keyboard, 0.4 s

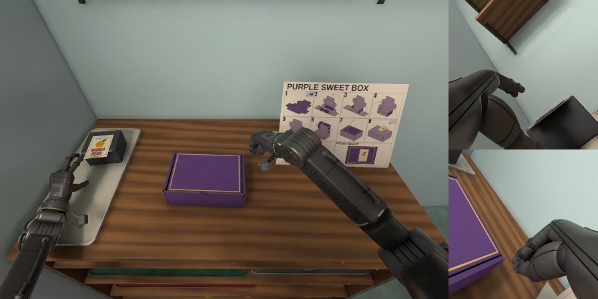R 95 482 450, -12 97 23, -44 -26 86, 0, tips 12 37 104, 18 44 106, 3 43 105, -10 42 102, -23 44 92. L -457 540 427, 2 40 91, -1 91 -40, 81, tips 13 9 103, 20 -87 105, 5 -89 105, -8 -34 56, -18 -33 50. Base. Camera 1467, 0 72 69, 100 0 0

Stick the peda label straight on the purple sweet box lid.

L> d1 f3 w21 i1 x35 thumb 0 -17 0 index 1 14 0 middle 0 17 0
